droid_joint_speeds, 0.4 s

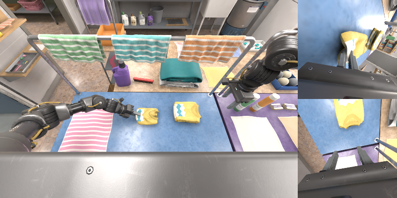R joints 107 61 -119 120 -73 0 57, 420 -412 1122, 0 0 -100, 100 -1 0, 60. L joints 43 33 -82 83 -34 7 121, 444 74 894, 0 -77 -64, 0 -64 77, 8. Torso joints 945. Base. Head 0 58. Camera 119 0 1626, 53 0 -85, 0 -100 0

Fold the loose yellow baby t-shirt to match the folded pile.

[0.00, 0.00, 0.00, 0.00, 0.00, 0.00, 0.00, 0.46, 0.02, 0.04, 0.03, 0.10, -0.04, -0.04, 0.06, 0.94, 0.000, 0.000, 0.000, 0.000, 0.00, 0.00]
